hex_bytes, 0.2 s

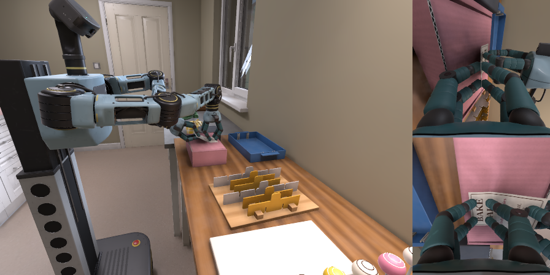R 33 327 880, 2 100 0, -97 2 -23, 14, tips 19 -15 131, 19 15 131, -19 15 131, -19 -15 131. L -43 312 863, 86 47 20, 46 -88 11, 0, tips 19 5 130, 19 -6 129, -19 -5 130, -19 7 130. Base. Camera 420, 0 35 94, 100 -1 0

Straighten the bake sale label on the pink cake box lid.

80480780D800800800DF2800800800800800800800800800800800800800800800800800800FEC800800800800800800800800800800800800800800800
